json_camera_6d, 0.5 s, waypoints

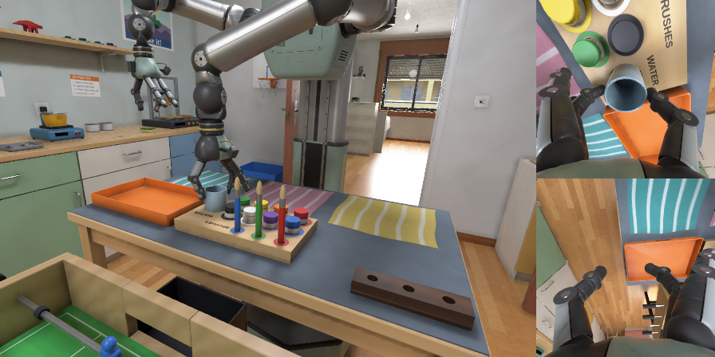R -392 -237 924, -2 96 28, 88 15 -44, 56, tips 0 -38 145, 23 99 132, 0 36 147, -23 99 132. L -136 32 727, 0 95 30, -78 18 -59, 56, tips 0 38 145, 23 -81 144, 0 -36 146, -23 -79 145. Base. Camera 318, 2 -96 -29
{"right": {"position": [-0.392, -0.237, 0.924], "rotation": [0.465, -0.236, 0.853, 0.885, 0.148, -0.442], "gripper": 0.056, "thumb": [0.000, -0.038, 0.145], "index": [0.023, 0.099, 0.132], "middle": [0.000, 0.036, 0.147], "ring": [-0.023, 0.099, 0.132]}, "left": {"position": [-0.136, 0.032, 0.727], "rotation": [0.621, 0.233, -0.748, -0.784, 0.184, -0.593], "gripper": 0.056, "thumb": [0.000, 0.038, 0.145], "index": [0.023, -0.081, 0.144], "middle": [0.000, -0.036, 0.146], "ring": [-0.023, -0.079, 0.145]}, "base": [0.000, 0.000, 0.000]}

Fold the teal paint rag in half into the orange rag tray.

{"right": {"position": [-0.392, -0.237, 0.924], "rotation": [0.465, -0.235, 0.853, 0.885, 0.149, -0.442], "gripper": 0.056, "thumb": [0.000, -0.038, 0.145], "index": [0.023, 0.103, 0.128], "middle": [0.000, 0.036, 0.147], "ring": [-0.023, 0.103, 0.128]}, "left": {"position": [-0.136, 0.033, 0.728], "rotation": [0.621, 0.234, -0.748, -0.784, 0.184, -0.593], "gripper": 0.076, "thumb": [0.000, 0.047, 0.145], "index": [0.023, -0.098, 0.133], "middle": [0.000, -0.046, 0.146], "ring": [-0.023, -0.098, 0.133]}, "base": [0.000, 0.000, 0.000]}
